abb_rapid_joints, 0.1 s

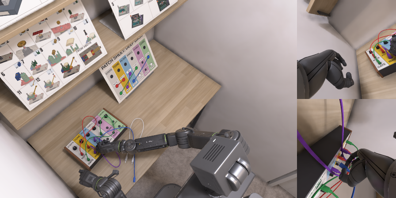R joints 34 6 -63 61 -56 -13 16, 619 73 896, 95 -5 -32, 6 100 3, 2, tips 18 28 90, 17 47 92, 6 38 52, -9 36 46, -18 35 42. L joints -2 9 -3 127 -11 -71 22, 495 244 1007, 33 9 -94, -91 -25 -34, 12, tips 14 -22 90, 14 -57 92, 5 -37 62, -8 -34 55, -18 -33 50. Torso joints 843. Base. Camera 154 285 2187, 30 -41 -86, -75 -66 6
T_ROB_R: MoveAbsJ [34.3,5.7,-63.5,61.2,-55.7,-13.3,15.8], vmax, fine, tool0;
T_ROB_R: g_MoveTo 1.5;
T_ROB_R: Set_thumb [18.4,28.4,90.0];
T_ROB_R: Set_index [17.1,47.0,91.7];
T_ROB_R: Set_middle [5.8,38.0,51.8];
T_ROB_R: Set_ring [-8.7,36.4,46.3];
T_ROB_R: Set_little [-18.3,35.5,42.4];
T_ROB_L: MoveAbsJ [-1.6,8.7,-3.5,127.2,-11.3,-71.4,21.6], vmax, fine, tool0;
T_ROB_L: g_MoveTo 12.0;
T_ROB_L: Set_thumb [14.3,-22.1,90.3];
T_ROB_L: Set_index [14.2,-56.7,91.6];
T_ROB_L: Set_middle [5.4,-36.6,62.3];
T_ROB_L: Set_ring [-8.1,-33.8,55.3];
T_ROB_L: Set_little [-18.2,-32.9,50.3];
Set_torso [843.1];
Set_base [0.0,0.0,0.0];

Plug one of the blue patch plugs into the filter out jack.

T_ROB_R: MoveAbsJ [33.0,4.2,-60.7,59.3,-60.2,-11.4,17.5], vmax, fine, tool0;
T_ROB_R: g_MoveTo 0.0;
T_ROB_R: Set_thumb [18.2,36.1,86.0];
T_ROB_R: Set_index [17.5,38.6,86.5];
T_ROB_R: Set_middle [5.8,38.0,51.6];
T_ROB_R: Set_ring [-8.7,36.4,46.2];
T_ROB_R: Set_little [-17.9,35.5,42.6];
T_ROB_L: Set_thumb [13.5,-21.7,90.5];
T_ROB_L: Set_index [14.3,-57.0,91.7];
T_ROB_L: Set_middle [5.5,-36.6,62.1];
T_ROB_L: Set_ring [-8.1,-33.7,55.3];
T_ROB_L: Set_little [-18.0,-32.9,50.0];
Set_base [0.1,-0.2,0.0];
